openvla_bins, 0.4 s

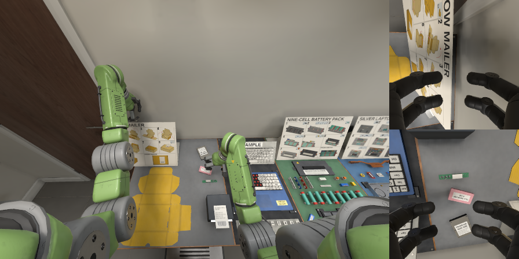R 113 199 699, -14 57 81, -99 -7 -12, 48, tips 18 -32 131, 18 32 130, -18 32 130, -18 -32 130. L -320 -78 709, 0 49 87, -2 -87 49, 31, tips 18 24 131, 18 -23 131, -18 -23 130, -18 23 131. Base. Camera 810, 0 -66 -75

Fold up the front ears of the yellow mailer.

133 133 132 128 128 128 97 128 128 128 128 128 128 128 128 128 128 128 128 160 186 98 132 94 76 98 128 134 128 128 122 128 128 121 128 128 134 128 128 128 128
